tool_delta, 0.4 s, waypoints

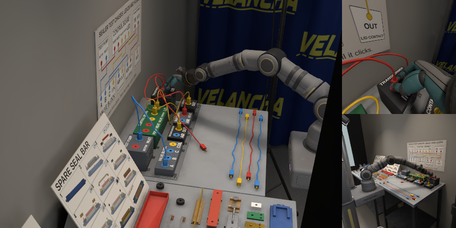R 0 864 1972, -71 69 -10, -16 -2 99, 1, tips 15 31 104, 13 51 105, 6 38 52. Base. Camera 969, 2 44 90, 100 -3 0

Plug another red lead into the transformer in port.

R502501499501499501501t500499500i500501500m500499501 B500500500
